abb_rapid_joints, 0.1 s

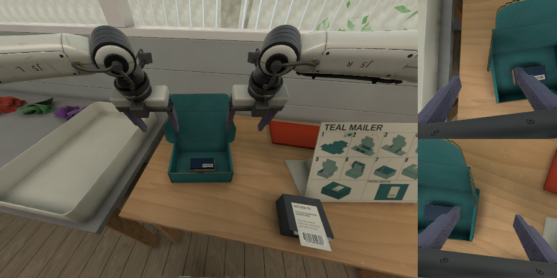R joints 110 33 -101 104 -91 80 -110, 514 -122 1033, 32 0 -95, 1 -100 0, 100. L joints 110 41 -101 107 -92 80 -113, 511 165 1032, 32 0 -95, 1 -100 0, 100. Torso joints 377. Base. Head 0 46. Camera 150 0 1347, 70 0 -72, 0 -100 0
T_ROB_R: MoveAbsJ [110.2,33.5,-101.0,104.3,-91.3,79.5,-109.6], vmax, fine, tool0;
T_ROB_R: g_MoveTo 99.6;
T_ROB_L: MoveAbsJ [110.2,40.7,-101.1,107.4,-91.9,80.2,-112.7], vmax, fine, tool0;
T_ROB_L: g_MoveTo 99.9;
Set_torso [377.2];
Set_base [0.0,0.0,0.0];
Set_head [0.0,45.9];

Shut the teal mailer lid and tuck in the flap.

T_ROB_R: MoveAbsJ [113.1,29.4,-97.2,95.8,-83.9,85.5,-114.7], vmax, fine, tool0;
T_ROB_L: MoveAbsJ [113.2,36.3,-97.5,99.2,-84.4,86.1,-117.2], vmax, fine, tool0;
Set_head [-0.2,45.9];
